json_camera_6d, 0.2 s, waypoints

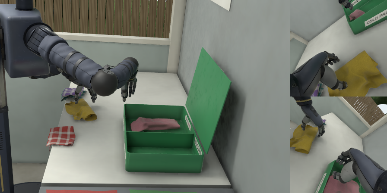R -100 1 1706, -8 92 39, -6 -40 92, 31, tips 15 24 124, 21 70 125, 4 69 125, -13 71 122, -27 72 109. L -313 21 1856, -8 92 39, -91 9 -39, 75, tips 15 -3 125, 21 -92 126, 4 -94 125, -13 -93 122, -28 -93 108. Base. Camera 832, 8 -92 -39
{"right": {"position": [-0.100, 0.001, 1.706], "rotation": [-0.995, -0.046, -0.086, -0.060, -0.398, 0.915], "gripper": 0.031, "thumb": [0.015, 0.024, 0.124], "index": [0.021, 0.070, 0.125], "middle": [0.004, 0.069, 0.125], "ring": [-0.013, 0.071, 0.122], "little": [-0.027, 0.072, 0.109]}, "left": {"position": [-0.313, 0.021, 1.856], "rotation": [0.395, 0.393, -0.830, -0.915, 0.087, -0.394], "gripper": 0.075, "thumb": [0.015, -0.003, 0.125], "index": [0.021, -0.092, 0.126], "middle": [0.004, -0.094, 0.125], "ring": [-0.013, -0.093, 0.122], "little": [-0.028, -0.093, 0.108]}, "base": [0.000, 0.000, 0.000]}

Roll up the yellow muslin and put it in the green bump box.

{"right": {"position": [-0.101, 0.002, 1.706], "rotation": [-0.995, -0.045, -0.083, -0.059, -0.399, 0.915], "gripper": 0.030, "thumb": [0.015, 0.025, 0.124], "index": [0.021, 0.070, 0.125], "middle": [0.004, 0.069, 0.125], "ring": [-0.013, 0.071, 0.122], "little": [-0.028, 0.072, 0.109]}, "left": {"position": [-0.316, 0.045, 1.859], "rotation": [0.419, 0.391, -0.819, -0.904, 0.097, -0.416], "gripper": 0.063, "thumb": [0.015, -0.008, 0.125], "index": [0.021, -0.089, 0.126], "middle": [0.004, -0.091, 0.125], "ring": [-0.013, -0.092, 0.121], "little": [-0.028, -0.093, 0.108]}, "base": [0.000, 0.000, 0.000]}
